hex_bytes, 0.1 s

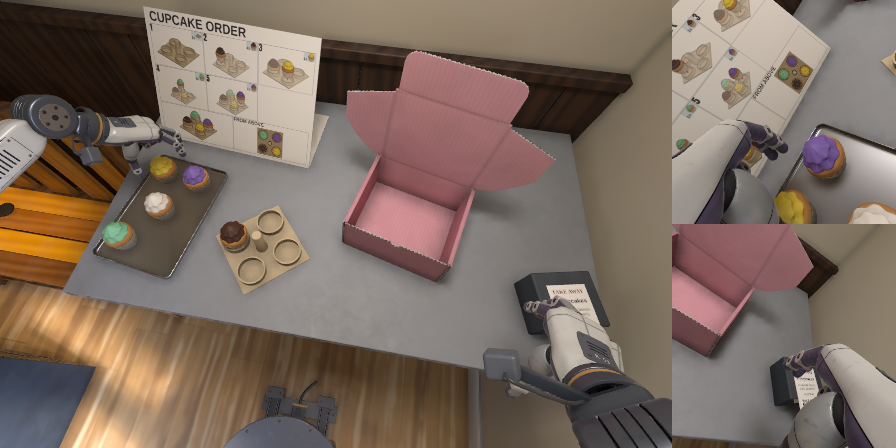R 259 473 53, 0 100 0, 49 0 87, 96, tips 15 -12 123, 23 106 124, 6 106 125, -10 40 66, -21 39 60. L -395 607 466, 1 100 0, -74 0 -67, 81, tips 15 2 124, 23 -95 125, 7 -95 125, -10 -40 66, -21 -39 60. Base. Camera 710, 0 89 45, 100 0 0

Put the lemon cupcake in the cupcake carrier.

80080080080080080000080080080080080080080080080080080080080080080079181480A7F67F182525C800800800800800800800800800800800800800800800800800800
